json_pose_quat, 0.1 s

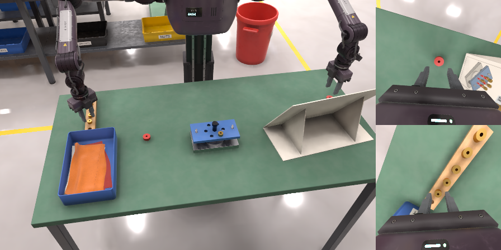R 323 -507 916, 0 0 -100, -72 70 0, 33. L 206 605 935, 0 0 -100, 96 28 0, 46. Base. Camera 1329 -88 1872, -70 1 -72, 3 100 -1
{"right": {"position": [0.323, -0.507, 0.916], "rotation": [0.000, -0.390, 0.921, 0.000], "gripper": 0.033}, "left": {"position": [0.206, 0.605, 0.935], "rotation": [0.000, -0.601, -0.799, 0.002], "gripper": 0.046}, "base": [0.000, 0.000, 0.000]}

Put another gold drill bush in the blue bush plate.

{"right": {"position": [0.324, -0.506, 0.906], "rotation": [0.004, -0.394, 0.919, 0.000]}, "base": [0.000, 0.000, -0.001]}
